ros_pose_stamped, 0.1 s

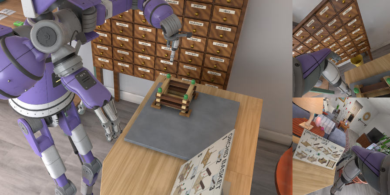R 491 -219 434, 0 0 -100, 100 0 0, 96, tips 15 -12 123, 21 106 124, 4 106 125, -13 107 122. L 273 502 209, -2 1 -100, 42 -91 -2, 96, tips 15 10 123, 23 -104 125, 6 -104 125, -10 -40 66. Base. Camera 882 -581 927, -45 64 -63, 81 59 3
right_pose: {position: {x: 0.4913, y: -0.2191, z: 0.4340}, orientation: {x: -0.707, y: -0.707, z: -0.001, w: 0.000}}
right_gripper: {position: 0.0960}
right_thumb: {thumb_x: 0.0149, thumb_y: -0.0120, thumb_z: 0.1231}
right_index: {index_x: 0.0211, index_y: 0.1056, index_z: 0.1242}
right_middle: {middle_x: 0.0039, middle_y: 0.1063, middle_z: 0.1253}
right_ring: {ring_x: -0.0126, ring_y: 0.1067, ring_z: 0.1216}
left_pose: {position: {x: 0.2726, y: 0.5015, z: 0.2088}, orientation: {x: -0.977, y: -0.215, z: 0.007, w: 0.008}}
left_gripper: {position: 0.0960}
left_thumb: {thumb_x: 0.0153, thumb_y: 0.0102, thumb_z: 0.1235}
left_index: {index_x: 0.0235, index_y: -0.1040, index_z: 0.1248}
left_middle: {middle_x: 0.0059, middle_y: -0.1044, middle_z: 0.1253}
left_ring: {ring_x: -0.0099, ring_y: -0.0403, ring_z: 0.0661}
base: {forward: 0.0000, left: 0.0000, turn_left: 0.000}

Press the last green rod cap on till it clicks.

finished: true
